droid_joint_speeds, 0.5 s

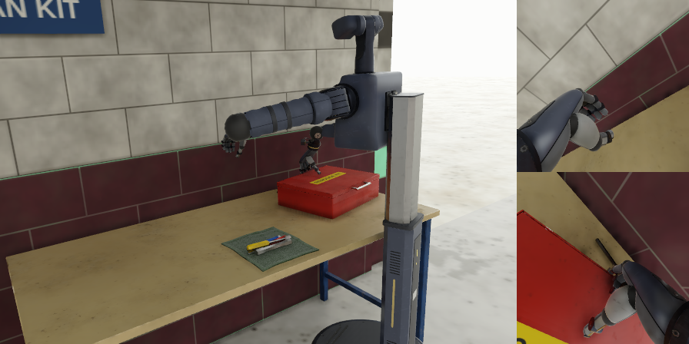R joints 28 57 -47 103 45 -71 47, 469 -317 121, -33 5 -94, 93 -13 -33, 72, tips 15 -12 123, 15 106 124, 6 44 74, -10 40 67, -22 39 60. L joints 75 54 -90 118 21 -51 72, 585 141 321, 37 -12 -92, -88 27 -39, 30, tips 15 -24 124, 21 -70 125, 4 -70 126, -13 -69 122, -27 -72 109. Torso joints 871. Base. Camera -571 1520 697, 58 -77 -25, -81 -59 -4

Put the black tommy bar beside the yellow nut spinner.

[0.00, 0.00, 0.00, 0.00, 0.00, 0.00, 0.00, 0.43, 0.000, 0.000, 0.000, -0.001, 0.002, 0.001, 0.000, 0.000, 0.000, 0.000, 0.000, 0.000, 0.000, 0.000, 0.000, 0.00, 0.00, 0.00, 0.00, 0.00, 0.00, 0.00, 0.68, 0.000, 0.000, 0.000, 0.000, 0.000, 0.000, 0.000, 0.000, 0.000, 0.000, 0.000, 0.000, 0.000, 0.000, 0.000, 0.000, 0.000, 0.000, 0.000]
